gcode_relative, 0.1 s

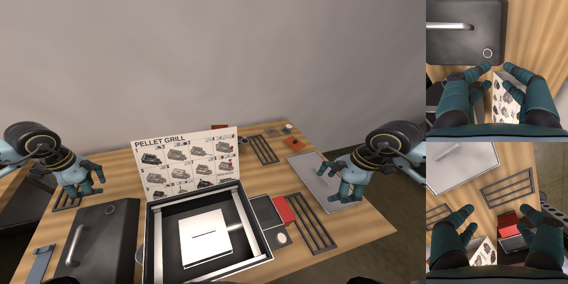R 353 -388 219, 0 0 -100, -99 12 0, 74, tips 19 -45 131, 19 45 131, -19 45 131, -19 -45 131. L 351 390 216, -1 0 -100, 97 25 -1, 19, tips 19 18 131, 19 -17 131, -19 -17 131, -19 18 131. Base. Head 0 47. Camera 132 0 666, 68 0 -73, 0 -100 0

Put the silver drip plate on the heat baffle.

T1 G91 G1 X0.5 Y0.8 Z0.1 A0.0 B0.0 C0.0 S74.3
T2 G91 G1 X0.2 Y0.9 Z-0.4 A0.0 B0.0 C0.0 S19.2
M100 (base) -1.0 -3.2 0.5
